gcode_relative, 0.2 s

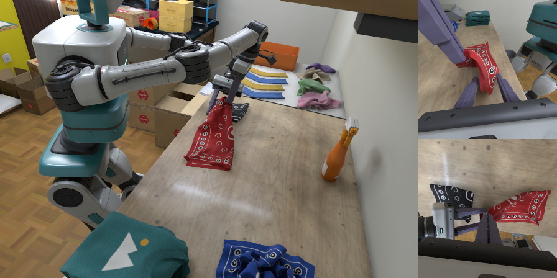R 521 19 999, -18 9 -98, -44 -90 0, 3. L 478 49 911, -41 -71 -57, -89 45 8, 53. Base. Camera 293 -884 1466, 14 80 -58, 99 -11 9

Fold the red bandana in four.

T1 G91 G1 X0.0 Y0.0 Z0.0 A0.0 B0.0 C0.0 S0.9
T2 G91 G1 X0.4 Y0.8 Z0.0 A0.0 B0.0 C0.0 S43.6
